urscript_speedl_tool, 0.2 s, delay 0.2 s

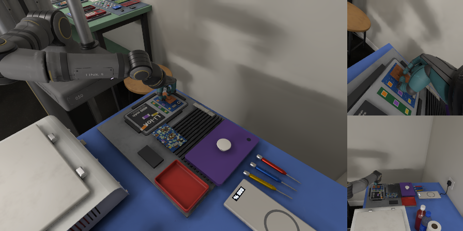R -36 483 567, 0 100 0, 71 0 71, 4, tips 15 26 90, 16 46 92, 5 38 53. Base. Camera 501, -2 71 70, 100 3 0

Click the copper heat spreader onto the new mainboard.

speedl(in_tool([-0.001, 0.000, -0.030, 0.00, 0.00, 0.00]), a=5)
rq_move(254)
set_thumb([0.000, 0.000, 0.000])
set_index([0.000, 0.000, 0.000])
set_middle([0.000, 0.000, 0.000])
set_base([0.000, 0.000, 0.00])
